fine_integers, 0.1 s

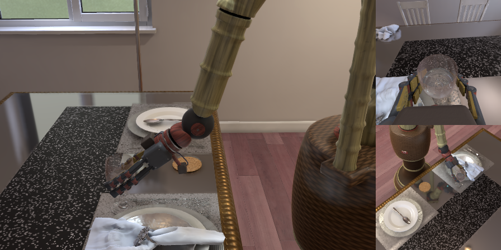R 398 554 99, 44 66 -61, 83 -56 0, 76. Camera -440 857 667, 76 -49 -42, -54 -84 -1
39751,55423,9890,-22071,-11737,-10829,7555

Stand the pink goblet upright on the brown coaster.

39731,55403,9793,-22063,-11733,-10840,6611
